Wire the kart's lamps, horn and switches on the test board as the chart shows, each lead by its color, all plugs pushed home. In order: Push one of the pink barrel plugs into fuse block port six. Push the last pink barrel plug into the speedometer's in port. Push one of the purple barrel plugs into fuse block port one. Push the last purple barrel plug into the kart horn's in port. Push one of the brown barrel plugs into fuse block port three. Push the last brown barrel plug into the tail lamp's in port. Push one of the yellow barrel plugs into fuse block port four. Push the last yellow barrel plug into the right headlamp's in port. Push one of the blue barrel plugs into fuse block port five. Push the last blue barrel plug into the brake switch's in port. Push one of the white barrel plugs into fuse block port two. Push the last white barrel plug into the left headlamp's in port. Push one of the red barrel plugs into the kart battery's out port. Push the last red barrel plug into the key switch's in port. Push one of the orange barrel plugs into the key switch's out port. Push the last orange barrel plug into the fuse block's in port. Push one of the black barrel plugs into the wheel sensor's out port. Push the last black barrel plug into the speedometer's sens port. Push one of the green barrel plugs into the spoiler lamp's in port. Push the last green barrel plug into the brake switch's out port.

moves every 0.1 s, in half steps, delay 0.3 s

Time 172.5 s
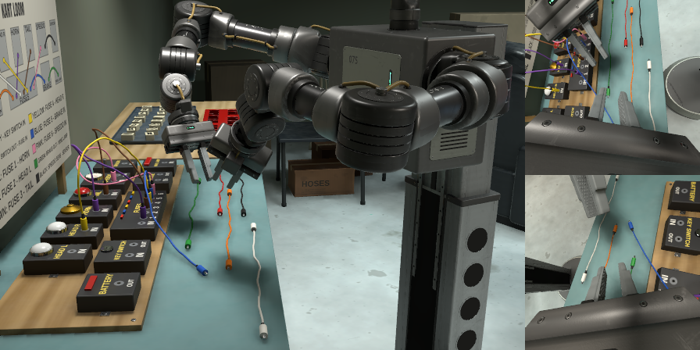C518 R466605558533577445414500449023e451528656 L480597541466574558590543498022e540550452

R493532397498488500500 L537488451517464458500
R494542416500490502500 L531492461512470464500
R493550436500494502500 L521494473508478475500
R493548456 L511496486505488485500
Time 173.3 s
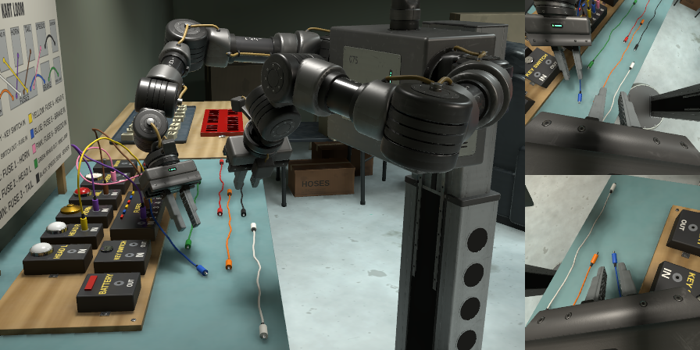C518 R463618526540577450422500438023e452539620 L490594527477576560593500537022e553547444

hold
hold
hold
hold
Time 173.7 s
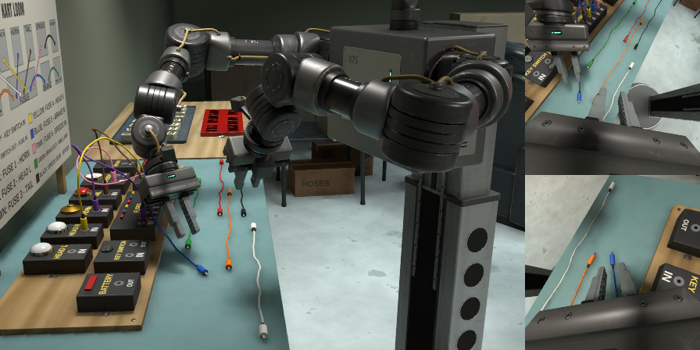C518 R463619526540577450422500438023e452540619 L491594527477576560593500537022e553547444

hold
R505506495500504500500
R512516488502506500500
R522530479502510500500
R525540472500514500500
R525544472500514500500
R522544477500510500500
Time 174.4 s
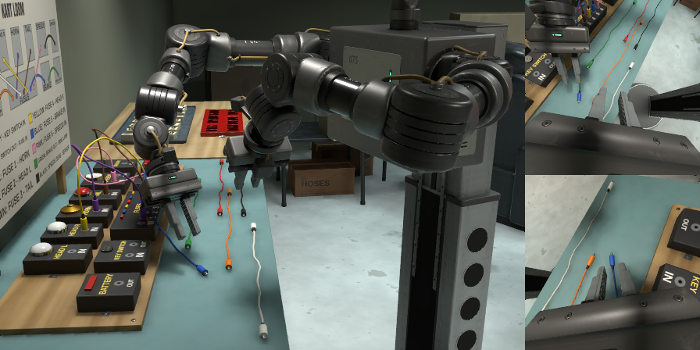C518 R464621524539577449420500440023e453542617 L491594527477576560593500536022e553547444

R514540486
R507536493e503520484
R503528496500502500500
R500518498
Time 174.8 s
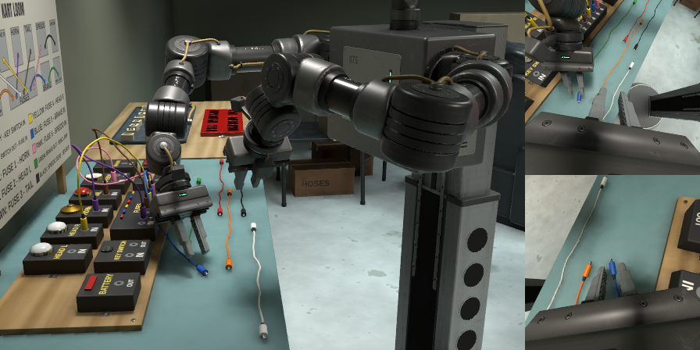C518 R468630519535577446416500446023e454549614 L491594527477576560593500536022e553547444

R500510500
hold
hold
R500500500500500500477
